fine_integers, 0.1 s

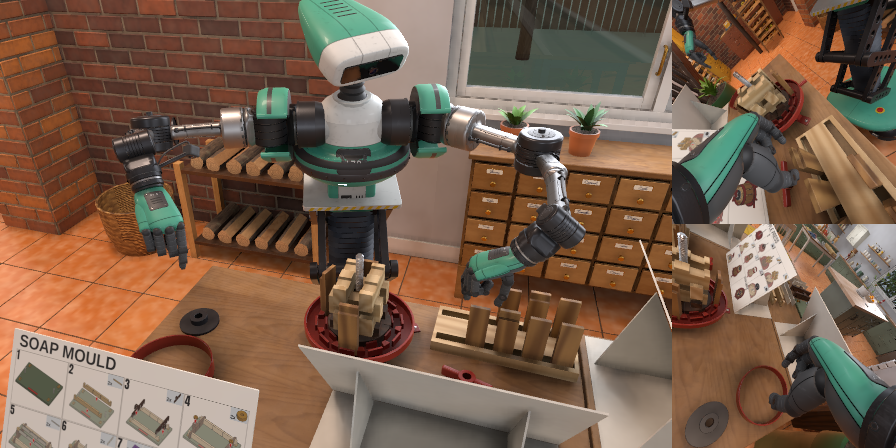R 506 -368 1052, 1 0 -100, 86 51 1, 28, tips 15 17 124, 15 77 125, 6 43 74, -10 40 66, -21 39 60. L 543 234 953, 0 -1 -100, 36 93 -1, 28, tips 15 -17 125, 15 -76 126, 7 -44 74, -10 -41 66, -22 -40 59. Base. Camera 1321 -72 1598, -86 2 -51, 3 100 -2
50617,-36808,105212,15587,27218,126,2800,1474,1704,12437,1544,7684,12536,616,4324,7371,-965,3992,6577,-2144,3897,5951,54266,23425,95330,5709,30824,-186,2813,1493,-1678,12466,1456,-7628,12562,665,-4354,7399,-990,-4061,6551,-2184,-3954,5947,0,0,0

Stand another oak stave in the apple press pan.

50613,-36806,105220,15585,27219,128,2841,1458,1709,12438,1547,7724,12539,617,4325,7382,-968,3987,6540,-2071,3943,5971,54243,23309,94692,5706,30802,4,2808,1502,-1693,12467,1451,-7607,12561,666,-4344,7337,-994,-4058,6500,-2168,-3956,5959,3,13,1
